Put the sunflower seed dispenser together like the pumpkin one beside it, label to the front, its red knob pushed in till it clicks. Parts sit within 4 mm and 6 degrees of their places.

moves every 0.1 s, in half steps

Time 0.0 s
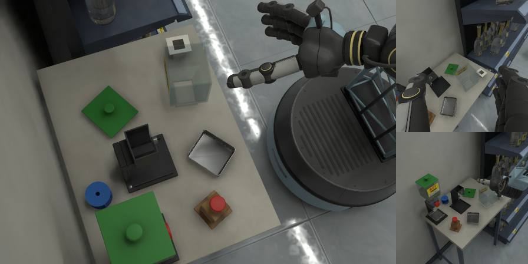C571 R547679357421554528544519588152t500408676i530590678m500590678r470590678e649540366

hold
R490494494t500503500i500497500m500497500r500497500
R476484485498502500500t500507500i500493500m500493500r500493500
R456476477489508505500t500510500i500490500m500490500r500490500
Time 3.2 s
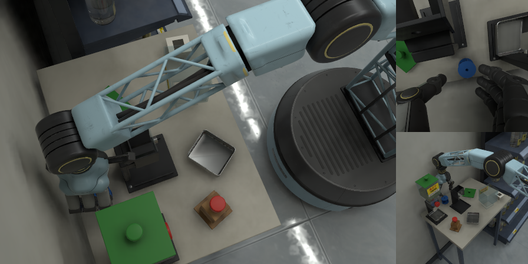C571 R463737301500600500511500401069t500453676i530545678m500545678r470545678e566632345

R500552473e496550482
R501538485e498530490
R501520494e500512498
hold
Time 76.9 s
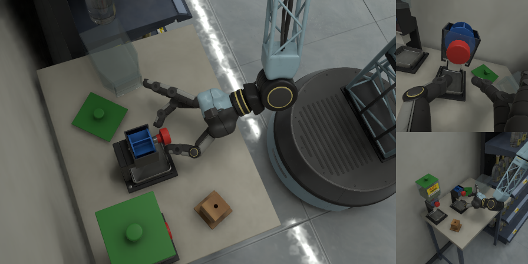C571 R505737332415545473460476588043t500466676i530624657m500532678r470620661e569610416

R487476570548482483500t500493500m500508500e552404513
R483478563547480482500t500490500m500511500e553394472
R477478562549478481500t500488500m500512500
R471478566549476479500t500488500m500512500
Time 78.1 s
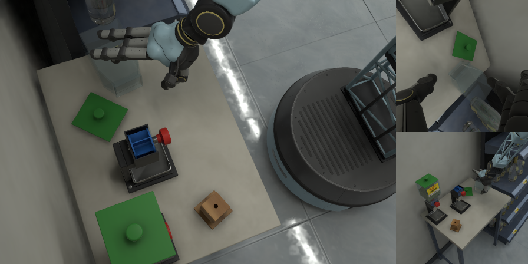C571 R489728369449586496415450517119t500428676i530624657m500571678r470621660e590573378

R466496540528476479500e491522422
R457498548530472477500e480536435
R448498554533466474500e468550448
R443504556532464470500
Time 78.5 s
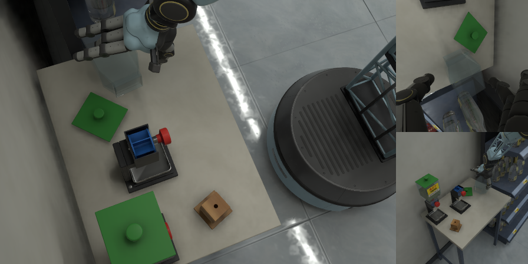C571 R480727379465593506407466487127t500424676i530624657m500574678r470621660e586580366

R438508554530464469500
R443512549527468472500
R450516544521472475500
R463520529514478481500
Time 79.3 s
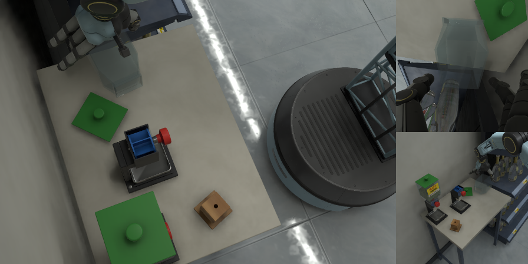C571 R465733393488597521412500452127t500423676i530624657m500574678r470621660e570604366

hold
hold
R497522507
R497542513
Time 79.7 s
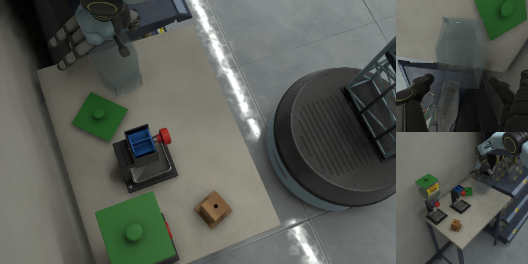C571 R465734393488597521412500452127t500423676i530624657m500574678r470621660e569605367

R495554515
R495550513
R494546510
R496544509t500503500m500498500r500504496
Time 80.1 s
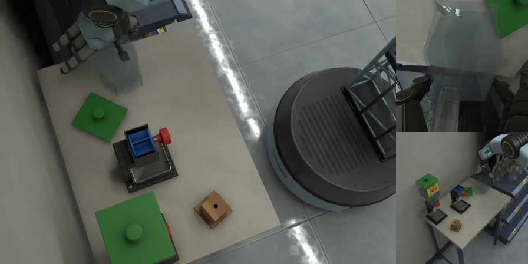C571 R463746396489597521412500452127t500423676i530624657m500574678r470621660e566613369

R497534507t500507500m500495500
R499524504t500510500m500492500
Rt500510500m500490500r500504496
Rt500508500m500495500
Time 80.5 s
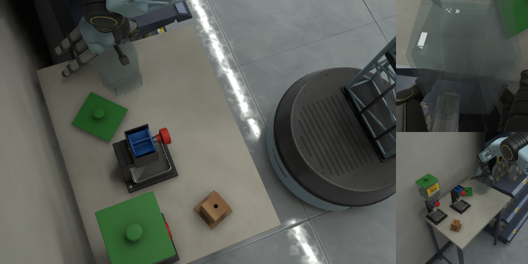C571 R463751397489597521412500452111t500432676i530624657m500566678r470620661e564617369

R500500500t500503500m500495500
Rt500495500r500504496
Rt500498501i500495505m500491501r500502499
Rt500500501i500493506r500497502
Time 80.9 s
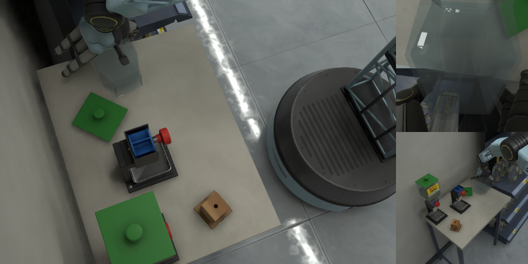C571 R463751397488597521412500452108t500431676i530624658m500562678r470620662e564617369

Rt500506500i500493506m500489500r500494505
Rt500507500i500492506r500492506
Rt500507500i500492506r500492506
Ri500492506r500495504
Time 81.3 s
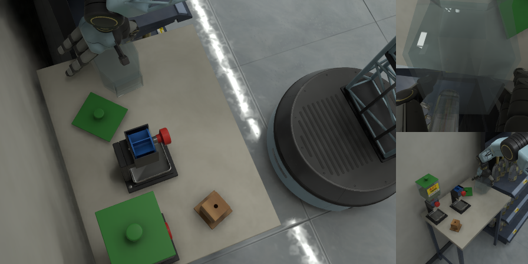C571 R463751397488597521412500452106t500431676i530614666m500560678r470610669e564616369

R502496498i500492505
R505486493i500494504r500502499
R509474486
R512464481i500495503m500490500
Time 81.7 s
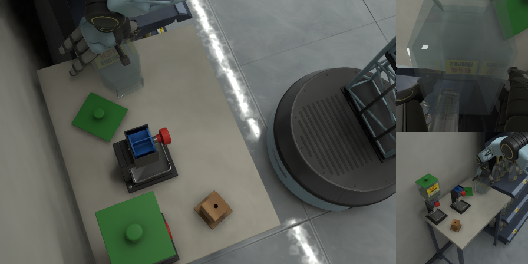C571 R464749396488597521412499452106t500432676i530606671m500561678r470609669e565614368

R516458478i500497502
R517454476
R519452475
R521454475
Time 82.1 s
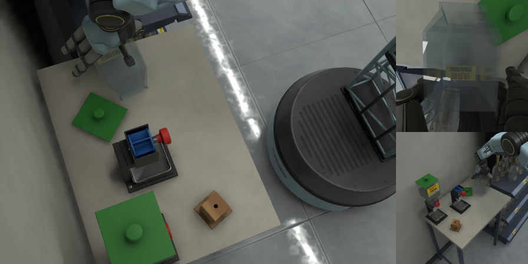C571 R468739391488597521412499452106t500432676i530604673m500561678r470608670e570605365

R524456476
R525458476i500501499r500501499
R525458476
R527460476
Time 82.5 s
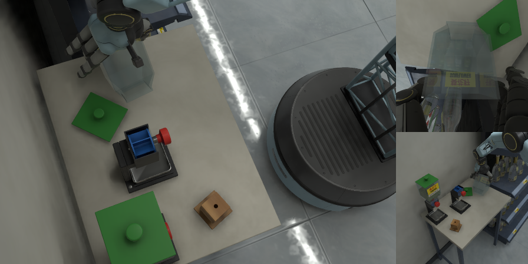C571 R473730385488597521412499452106t500432676i530604672m500561678r470606672e575596361

R529462475i500498501
R532462477
R532462479
R529464481i500498501
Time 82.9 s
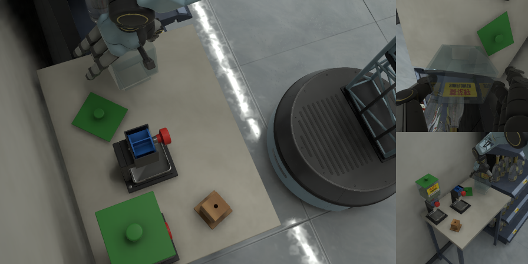C571 R480722380488597521412499452106t500432676i530602673m500561678r470604673e582587358

R522472487
R511484494
Ri500498501
hold
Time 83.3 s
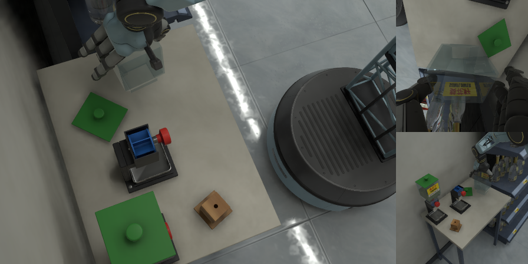C571 R482719378488597521412500452106t500432676i530601674m500561678r470604673e585584357

hold
R507484496497508497500
R513470493490518494500
R518452488484528493500
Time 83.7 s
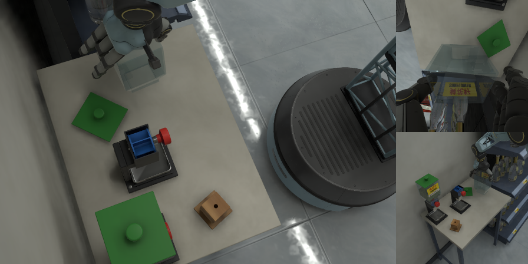C571 R484716377491598519409500458106t500432676i530600674m500561678r470604673e586583358

R523442483480538492500
R525434476478542493500
R525432472476544493500e524466517
R524432470474546495500e528464516
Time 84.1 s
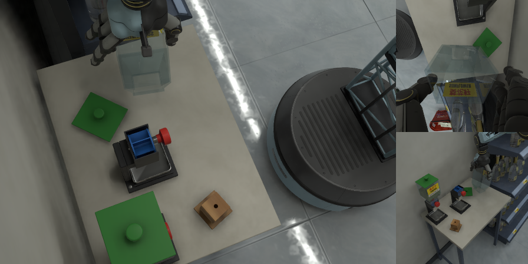C571 R489703372499600505401500487106t500432676i530600674m500561678r470604673e590576362

R523434466473546498500
R520436461473546500500
R517438457474546502500
R514442454474544504500
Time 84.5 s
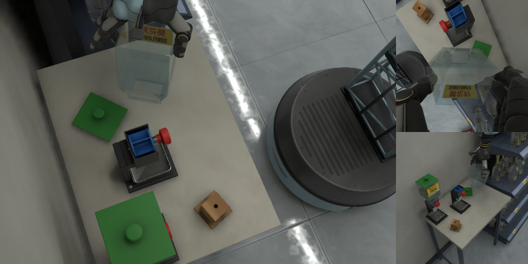C571 R493689364497599486403500523106t500432676i530600674m500561678r470604673e598567366

R512442450475544508500
R509444447475544509500
R508450441477544509500
R503456438480542511500
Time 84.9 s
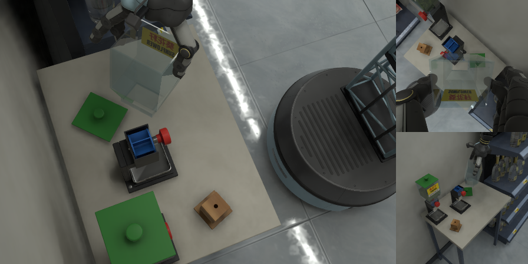C571 R495678351483595472416501554106t500432676i530600674m500561678r470604673e609558366

R500460436480542513500
R500468436483542514500
R500480434483542516500
R498494433485540518500
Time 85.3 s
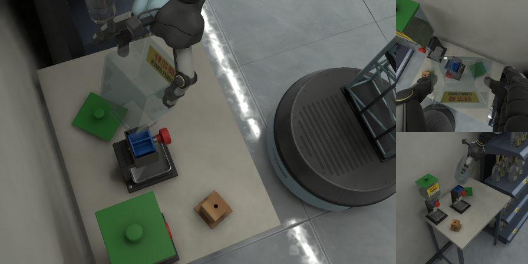C571 R494671337464588469437502578106t500432676i530600674m500561678r470604673e619552363

R498506437488538519500
R501514447491534516500
R503520458493528514500
R502518471496518509500
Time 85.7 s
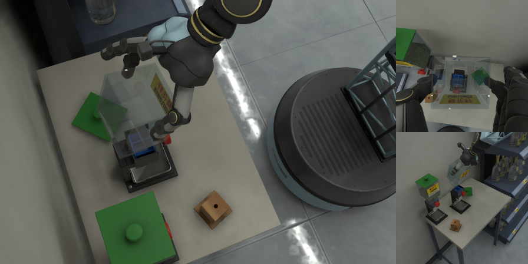C571 R494673325447581474459502591106t500432676i530600674m500561678r470604673e624551357

R502514483497512507500
hold
hold
hold
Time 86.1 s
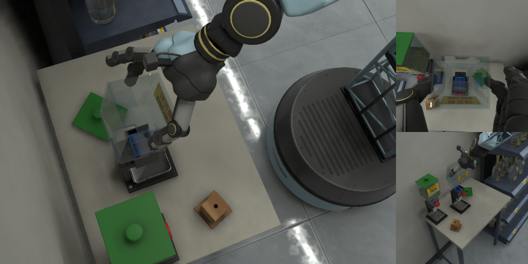C571 R494675323443579476464502593106t500432676i530600674m500561678r470604673e625551355

hold
R498502498503500493500t500508501m500488500r500506496
R498502500505500487500t500514501i500500499m500479499
R500502500506502482500t500520500m500469497
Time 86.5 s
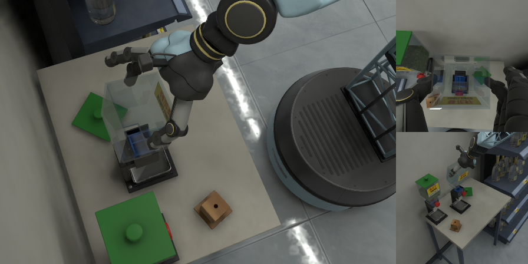C571 R493676323447582478464502593105t500432676i530599674m500561678r470606671e625553351

R499498504506502482500t500525500i500498501m500461495r500503498
R499500504505502485500t500526499i500497501m500459494r500502499e493520460
R498500502505502487500t500527499i500496502r500501499
R500500500
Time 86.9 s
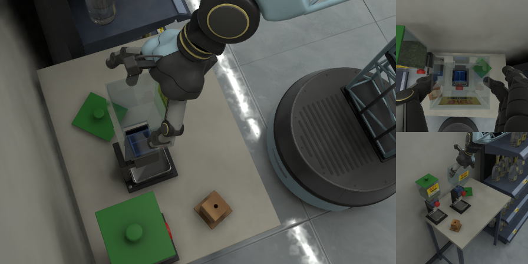C571 R494676324457589482466502594103t500433676i530596675m500559678r470608670e623557342

hold
Rr500497502
Rr500495503
hold
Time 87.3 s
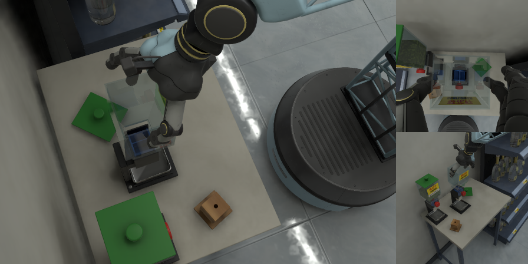C571 R493676324458589483466502594103t500433676i530595676m500559678r470605672e623557342

R502504502
R502508502
R500512502500500502500i500499500r500498501
R500512502
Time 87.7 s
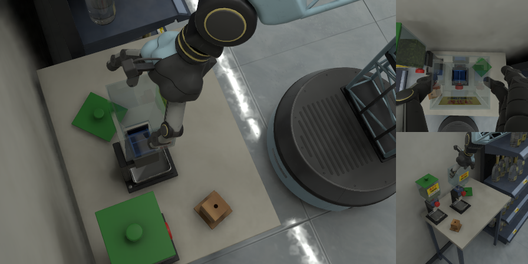C571 R494678324457589483466502594103t500433676i530595676m500560678r470603673e623558342

R502510502
R500510500
R499506496r500498501
R496502491
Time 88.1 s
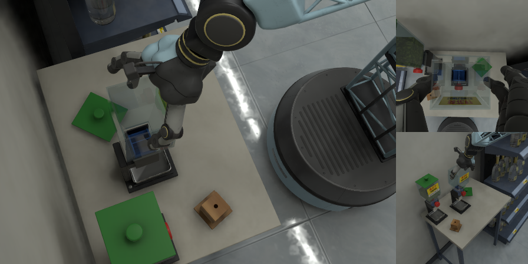C571 R493680324457589483466501594103t500433676i530594676m500560678r470601674e622558341

R495502487503500497500
R493504487509500496500
R493506487511500495500
R495508489509500494500
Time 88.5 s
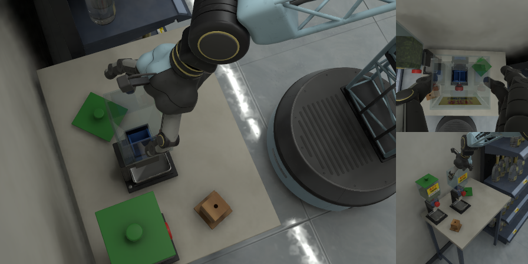C571 R492682321459591488466497594103t500433676i530594676m500560678r470600674e621562335

R497506495
R498506498
hold
R502506502500500500500
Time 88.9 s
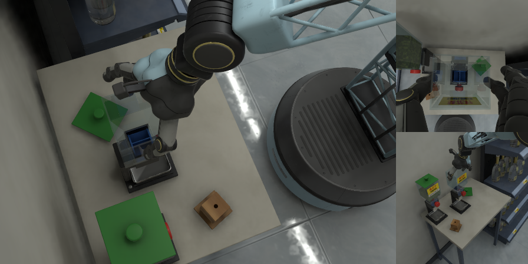C571 R492682321461591490466496594103t500433676i530594676m500560678r470600674e620563333

hold
hold
R500504502t500520500m500469497r500499500
R500502500t500507500m500489500
R500502500500500500500t500499500m500500501r500501500
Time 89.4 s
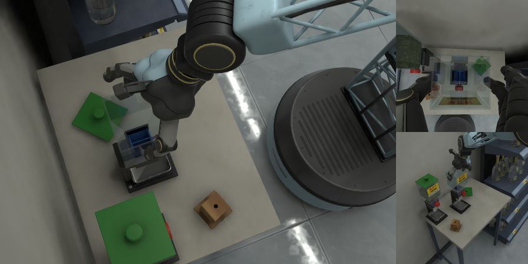C571 R492682320461591490466495594105t500432676i530594676m500560678r470599675e621563333

Rm500501500r500501500
hold
Rt500500501m500500499
Rt500497501i500502499m500502500r500501499
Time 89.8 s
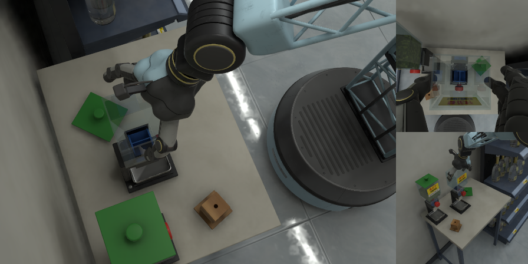C571 R492683321460591490466495594109t500430676i530594676m500562678r470600675e621563333

Rt500491501i500511495m500509501r500509494
Rt500487500i500516491m500514500r500514491
Rt500490500i500521488m500511500r500516489
Rt500496499i500519488r500515489
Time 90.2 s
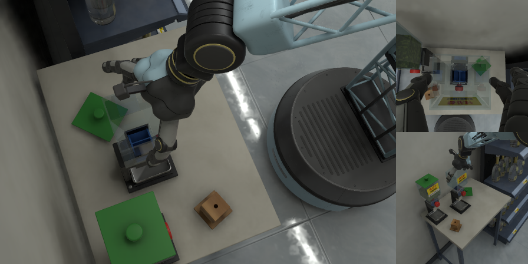C571 R492683321460591490466495594133t500418676i530614665m500575678r470615665e620563333

Ri500513490m500501500r500511491
Rt500502500i500506494r500507494
Rt500502500i500505496
R502488502t500502500i500505496
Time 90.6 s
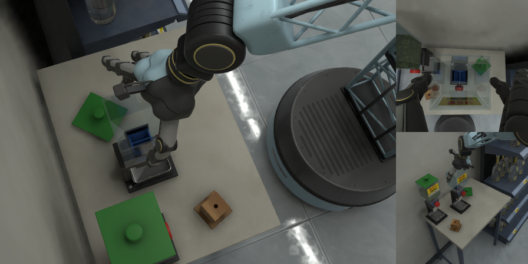C571 R492682321461591490466495594132t500420676i530620661m500576678r470624658e620563333

R511466502t500503500r500501499
R519446504i500503497
R524434507
R528434516500496500500
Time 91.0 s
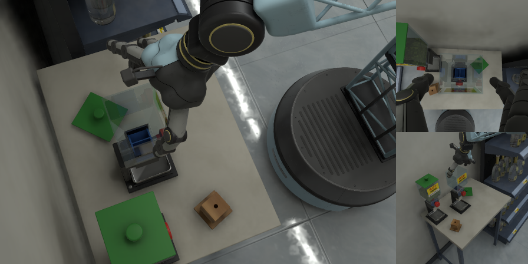C571 R496670322460591490466495594130t500423676i530624658m500576678r470624657e627558335

R541444538500486502500i500501499
R545468558503476503500
R537506568503472503500
R523540567503470503500t500501500m500498500
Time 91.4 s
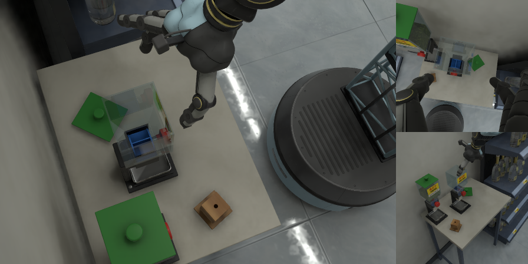C571 R505667334460590484449493586129t500423676i530624657m500575678r470624657e634549348

R509556559501470504500t500504500m500495500e476498540
R502560555501474504500t500508500m500492500e465510518
R494564546501476506500t500510500m500490500e457516509
R486566540499478506500t500509500m500489500e450520517
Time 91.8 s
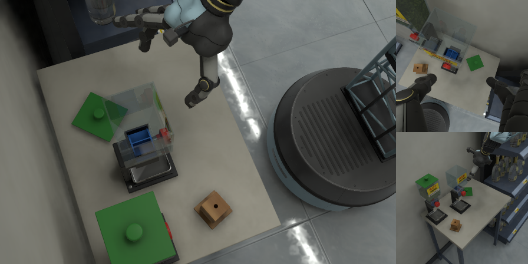C571 R504681345460589477434490574112t500431676i530624657m500566678r470624657e627551355

R482566539497480507500t500507500m500489500e443522531
R478568538497482507500t500506500m500489500
R473574535495486505500t500506500m500489500
R464580532491490506500t500507500m500488500
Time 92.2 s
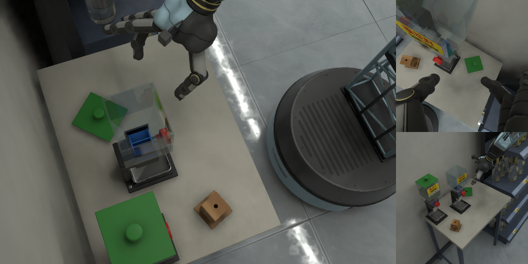C571 R499697352460586469425489566092t500437676i530624657m500553678r470624657e613557362

R457584530489494505500t500508500m500488500
R453586527488496503500t500509500m500488500
R449588521486498503500t500509500m500488500e414570539
R445588518487498505500t500509500m500488500e418576536
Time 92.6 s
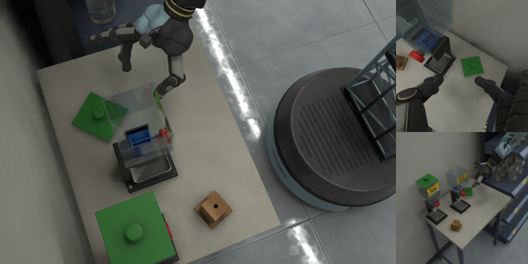C571 R488715357460582460424493564068t500447676i530624657m500538678r470624657e594569371

R440588515489498505500t500509500m500490500
R439586511489500505500t500510500m500495500
R438586505489500505500t500511500m500497500
R439580501493500504500t500512500m500498500
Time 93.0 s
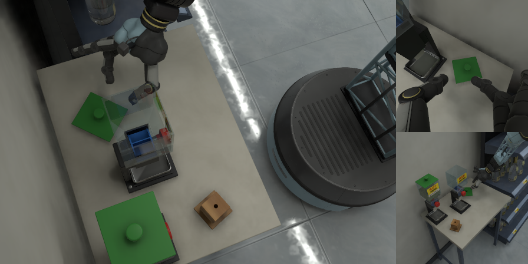C571 R475734360458578454423497564050t500458676i530624657m500531678r470624657e578588378

R445572494495500503500t500512499
R455560489t500505499i500499501m500491498r500499501
R467546489i500501500m500499500r500501500
R479528490t500503500m500501500e484532493
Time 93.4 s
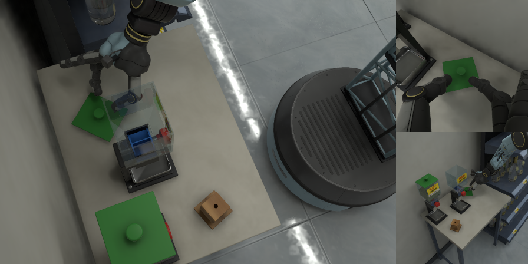C571 R466747358458577452423497564038t500465676i530625657m500526677r470625657e569603380

R492512493m500504501e492514493
Re498502498
hold
hold
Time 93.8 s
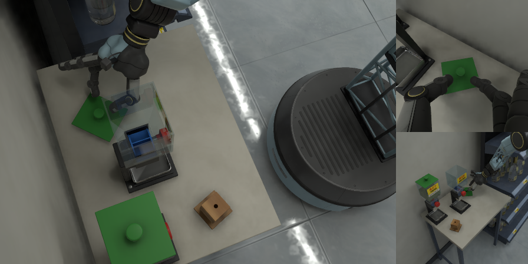C571 R466747357457577453423497564038t500468676i530624658m500529678r470625656e568604379

R494514489
R487530480498500502500
R485538477
R486532483500502500500t500501500m500498500
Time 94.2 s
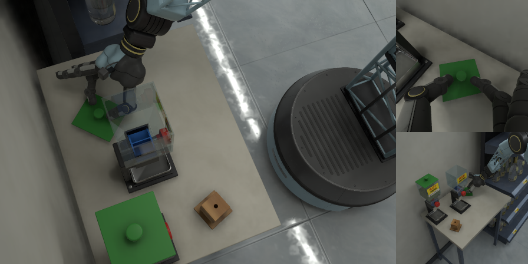C571 R463753354457576452423497564038t500468676i530624658m500529678r470625657e566610379

R488524484t500505500m500495500
R492518490t500508500m500492500
R495510497t500510500m500495500
R500502500t500505500m500495500
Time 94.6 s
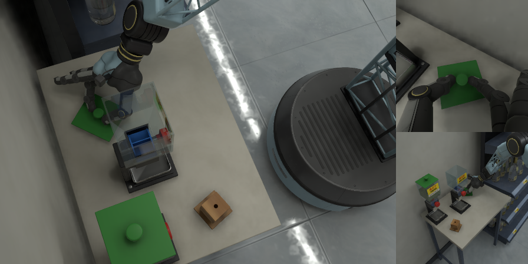C571 R462756352457577452423497564025t500475676i530624658m500523678r470625657e564613378

Rt500500499m500498500
R500502500t500507497i500499501m500485495r500497503
Rt500516494i500495504m500472488r500493506
Rt500517494i500491508r500493506
R500492500t500518493m500473488r500492506
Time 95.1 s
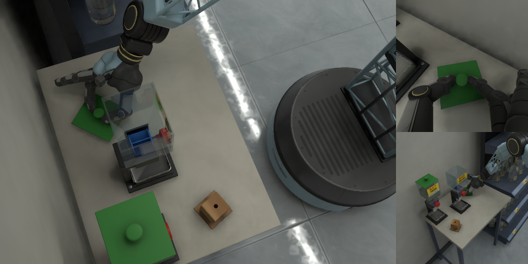C571 R462757352457577452424497564022t500476675i530619662m500521678r470620661e564614378

R500484500t500520492i500492506m500470486r500492506e506488490
R500472500t500519493i500492506m500472487r500492506
R502466498t500513496i500492505m500480492r500492505
R500474500t500510497i500492505m500484494r500492505
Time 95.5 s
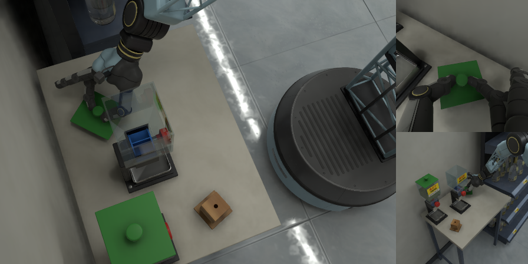C571 R462752352457577452424497564021t500476675i530610669m500521678r470610668e566610376

Rt500512496i500496503m500480492r500492505
Rt500515494i500495503m500477490r500492505
Rt500518493i500497502m500473488r500493504
R502494502t500521491i500499500m500469485r500496502
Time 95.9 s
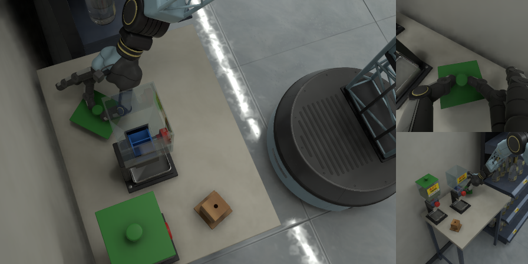C571 R462751352457577453424497564021t500476675i530603673m500520677r470601674e566609376

R511478504t500522491i500500499m500467484
R524456505502500498500i500499500r500498500
R543434509505502495500i500496502
R559426510508504490500i500494503r500497501
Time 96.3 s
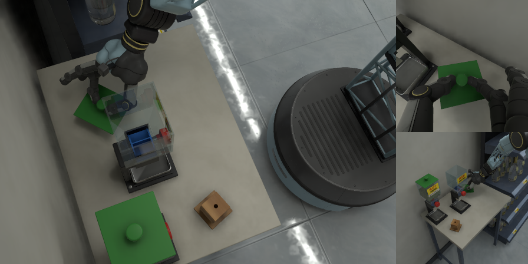C571 R467742353457578454424497565021t500476675i530602673m500520677r470597675e571600376

R570424509510508488500e561410460
R574424509512514487500
R576424502513516487500i500497501r500498501
R576424502513518487500
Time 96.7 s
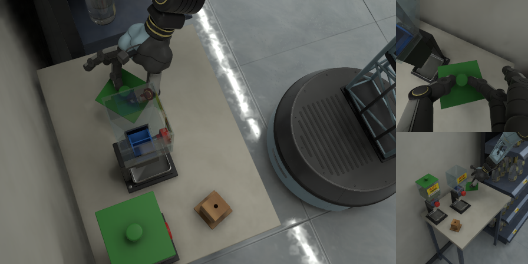C571 R482726355460585464430497572021t500476675i530596676m500520677r470595676e586580367

R576426500513520487500
R575428496512522489500
R572430492511522494500
R569434489509522496500
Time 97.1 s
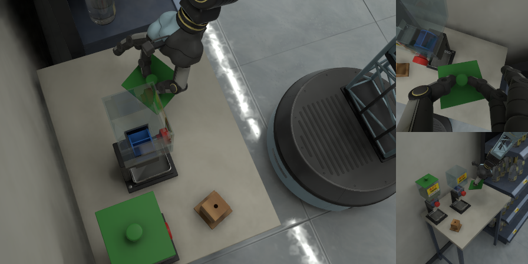C571 R498710355461589478443495582021t500476675i530595676m500520677r470594676e605564357

R564440486508522500500
R560444483505520503500
R555446482503520503500
R551448479501518506500
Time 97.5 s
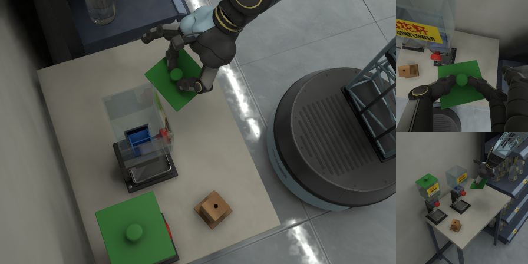C571 R511697352456589487456491590021t500476675i530595676m500520677r470594676e623554351

R547450471500518508500
R544452468496518511500
R539452463495518513500
R534450458493518514500
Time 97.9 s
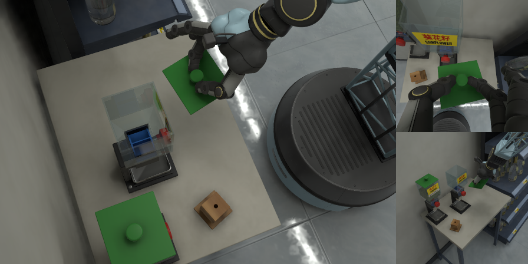C571 R521686345447585492470491595021t500476675i530595676m500520677r470594676e640547349

R527454453493516514500e563480497
R516460453492512512500e548488494
R505462456492510512500e540494485
R502464454492510512500e538498475
